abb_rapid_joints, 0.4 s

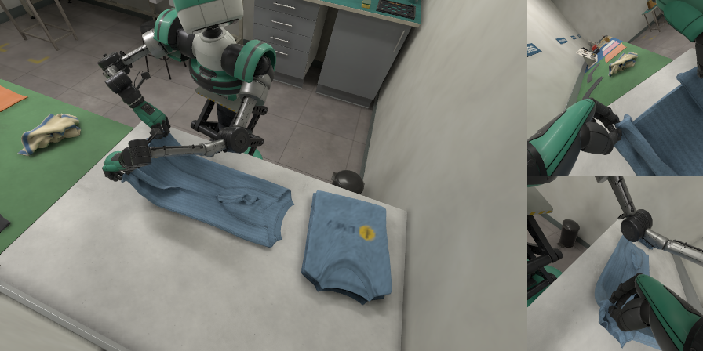R joints 72 36 -57 112 93 -82 -29, 404 -9 139, -1 -4 -100, -14 99 -4, 0, tips 16 45 121, 22 59 125, 5 57 125, -13 53 122, -28 55 109. L joints 67 14 -29 69 71 -86 -46, 616 41 137, 3 -14 -99, -23 96 -14, 0, tips 18 -47 121, 23 -63 126, 4 -60 126, -13 -54 122, -28 -56 109. Torso joints 208. Base. Camera 820 665 856, -53 -26 -81, -53 85 7
T_ROB_R: MoveAbsJ [72.4,36.2,-57.4,112.4,92.5,-82.0,-28.7], vmax, fine, tool0;
T_ROB_R: g_MoveTo 0.0;
T_ROB_R: Set_thumb [16.3,45.2,121.4];
T_ROB_R: Set_index [21.8,58.9,125.3];
T_ROB_R: Set_middle [4.5,57.3,124.9];
T_ROB_R: Set_ring [-12.9,53.0,121.7];
T_ROB_R: Set_little [-27.8,54.5,109.4];
T_ROB_L: MoveAbsJ [67.4,13.9,-29.4,69.1,70.6,-86.3,-45.7], vmax, fine, tool0;
T_ROB_L: g_MoveTo 0.0;
T_ROB_L: Set_thumb [17.7,-47.3,120.9];
T_ROB_L: Set_index [23.0,-62.5,126.4];
T_ROB_L: Set_middle [4.5,-59.9,125.7];
T_ROB_L: Set_ring [-12.9,-54.0,121.8];
T_ROB_L: Set_little [-27.8,-55.5,109.4];
Set_torso [208.0];
Set_base [0.0,0.0,0.0];

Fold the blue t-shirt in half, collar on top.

T_ROB_R: MoveAbsJ [78.2,31.1,-58.3,110.5,93.9,-84.4,-23.9], vmax, fine, tool0;
T_ROB_R: Set_thumb [19.4,69.4,108.2];
T_ROB_R: Set_index [20.0,39.7,117.2];
T_ROB_R: Set_middle [4.8,49.3,121.4];
T_ROB_R: Set_ring [-12.9,52.9,121.7];
T_ROB_R: Set_little [-27.7,54.5,109.4];
T_ROB_L: MoveAbsJ [68.2,16.5,-26.3,71.8,73.8,-89.6,-45.1], vmax, fine, tool0;
T_ROB_L: Set_thumb [19.4,-69.9,108.6];
T_ROB_L: Set_index [20.4,-40.0,117.2];
T_ROB_L: Set_middle [4.8,-49.9,121.2];
T_ROB_L: Set_ring [-12.9,-54.3,121.6];
Set_base [0.1,-0.1,0.0];
